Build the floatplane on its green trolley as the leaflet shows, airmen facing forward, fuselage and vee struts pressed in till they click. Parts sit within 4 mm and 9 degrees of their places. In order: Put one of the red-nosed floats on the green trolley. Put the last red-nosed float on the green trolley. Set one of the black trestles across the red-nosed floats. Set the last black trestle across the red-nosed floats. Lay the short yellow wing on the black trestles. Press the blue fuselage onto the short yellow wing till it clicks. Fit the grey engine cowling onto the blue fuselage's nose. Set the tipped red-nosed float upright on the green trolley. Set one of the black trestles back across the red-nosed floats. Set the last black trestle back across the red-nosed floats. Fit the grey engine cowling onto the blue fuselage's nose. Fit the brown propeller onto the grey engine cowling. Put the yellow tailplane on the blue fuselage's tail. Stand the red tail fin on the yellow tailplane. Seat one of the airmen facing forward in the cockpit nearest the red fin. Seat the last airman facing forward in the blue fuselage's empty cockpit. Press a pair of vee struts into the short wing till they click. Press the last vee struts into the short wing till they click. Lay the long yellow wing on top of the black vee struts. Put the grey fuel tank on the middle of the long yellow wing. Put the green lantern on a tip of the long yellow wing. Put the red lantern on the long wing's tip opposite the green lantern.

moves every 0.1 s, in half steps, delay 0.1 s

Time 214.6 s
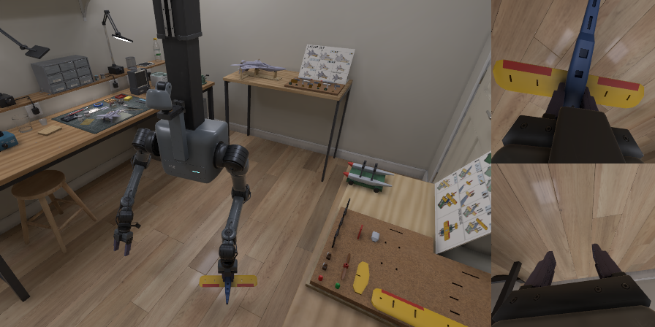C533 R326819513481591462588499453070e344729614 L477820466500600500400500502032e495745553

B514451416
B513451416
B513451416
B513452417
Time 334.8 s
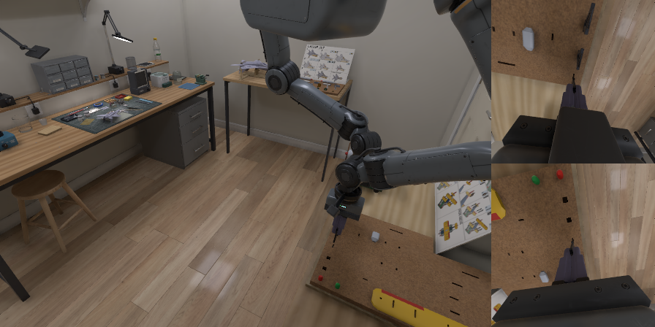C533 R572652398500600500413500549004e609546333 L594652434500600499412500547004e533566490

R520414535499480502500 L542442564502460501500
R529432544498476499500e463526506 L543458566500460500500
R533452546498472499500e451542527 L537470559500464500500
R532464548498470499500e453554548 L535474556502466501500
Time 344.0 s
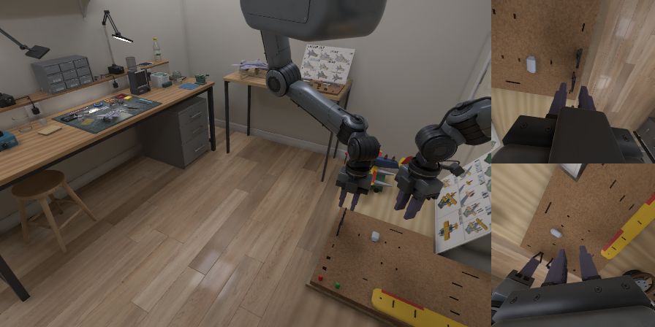C533 R611630391500600500525500403026e641514336 L586652421500600500413500550026e534566485

hold
hold
L500514500
L500528500
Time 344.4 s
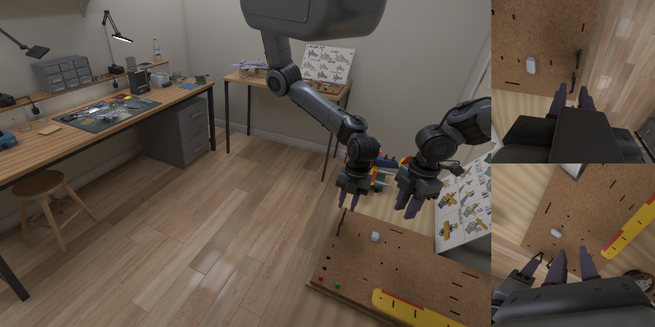C533 R611630391500600500525500403026e641514336 L586652421500600500413500550026e534566485

L502532501
L500532500
L500526500
L500516500
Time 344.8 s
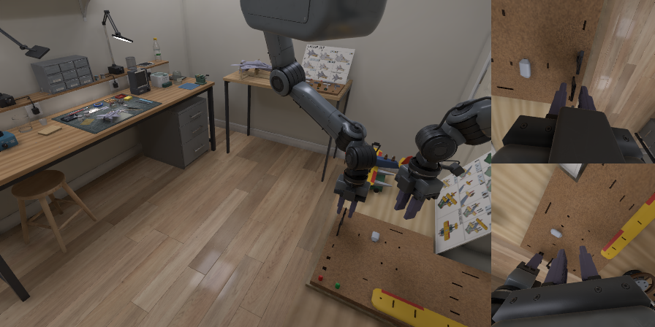C533 R611630391500600500525500403026e641514336 L586660421500600500413500550026e537565484

hold
hold
L500500500500500500474
hold
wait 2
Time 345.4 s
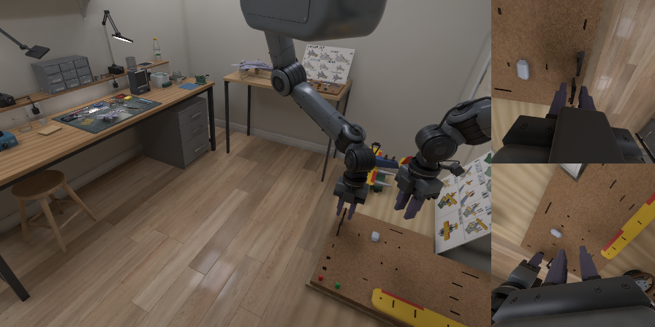C533 R611630391500600500525500403026e641514336 L586661421500600500413500550026e538565484

hold
hold
hold
hold
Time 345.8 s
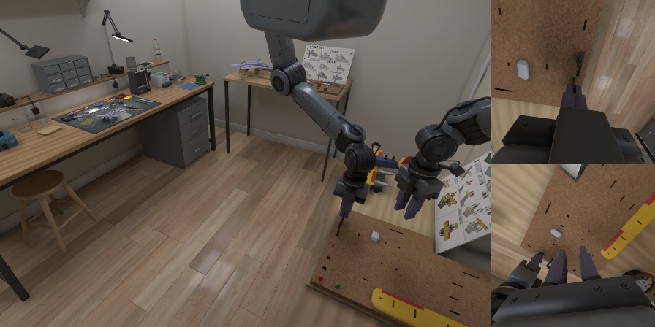C533 R611630391500600500525500403026e641514336 L586661421500600500413500550004e538565484

L500482500
R497502501500498500500 L503458504500498500500e475506510
R487508507500490500500 L510436516500492500500
R475516514500482500500 L520422532500484500500
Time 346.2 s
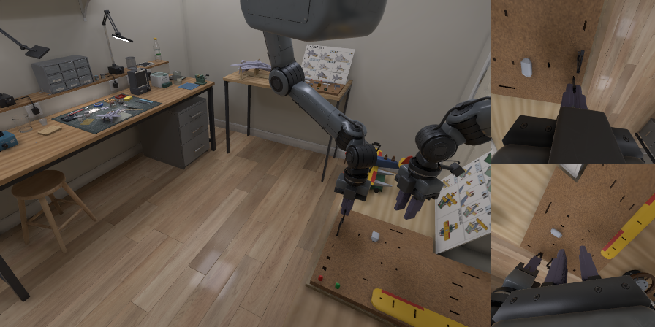C533 R611630391500600500526500403026e641514336 L586656422500600500413500549004e535566485

R455528527500470500500 L536424554500474500500
R439538536500458500500 L545434570500466500500
R426544544500448500500 L549444581502462501500
R419548544500444500500 L552452583502462501500
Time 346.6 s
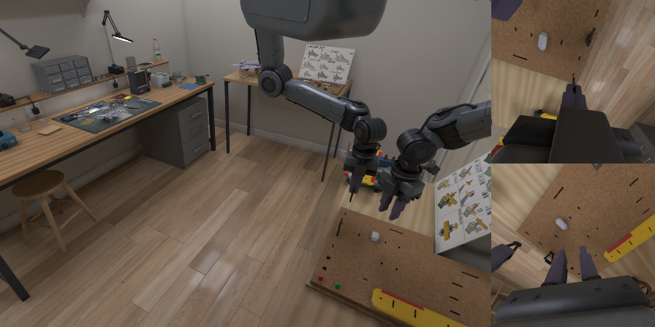C533 R602636396500600500547500412026e642522345 L593640432500600499405500532004e526567486

R419548544500446500500e480568584 L554456583500460500500
R427544542500450500500e469564570 L553458585500460500500
R443538534500460500500e472548555 L555460586501460498500
R461532523500472500500 L557462583501460498500
